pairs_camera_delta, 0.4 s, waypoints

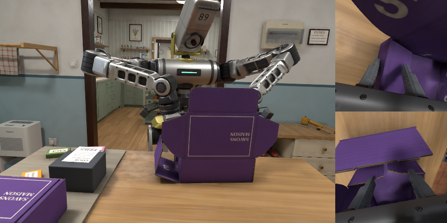R 31 116 742, 18 95 25, -14 -23 96, 67. L 248 145 730, -22 94 -26, -96 -26 -14, 44. Base. Camera 355, 3 -98 -21

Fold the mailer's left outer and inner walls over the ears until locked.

R: position x=-1 y=+7 z=+3 rotation rx=+0.1 ry=-0.1 rz=+0.4 grip=+1 | L: position x=+5 y=+29 z=+5 rotation rx=+0.1 ry=+3.1 rz=-15.4 grip=-9 | base forward=+0 left=+0 turn_left=+0.0
